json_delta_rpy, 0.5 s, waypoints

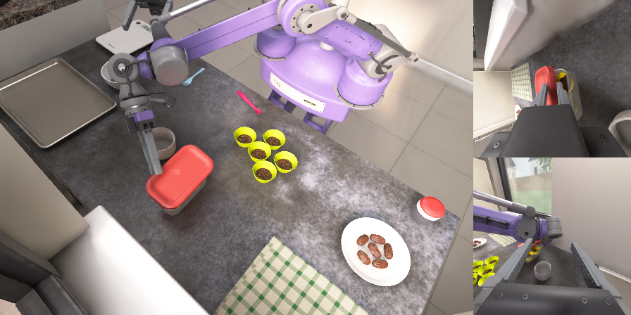R 407 -291 1053, 81 58 -12, 57 -82 -6, 80. L 614 -45 875, 34 67 -66, -1 -70 -71, 19. Camera 809 326 1480, -48 -34 -81, -65 76 7

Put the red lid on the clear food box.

{"right": {"position": {"x": -0.3, "y": 0.0, "z": 0.1}}, "left": {"position": {"x": -0.4, "y": -2.9, "z": -18.8}, "rotation": {"roll": 0.3, "pitch": 0.0, "yaw": -0.8}, "grip": 0.00}}
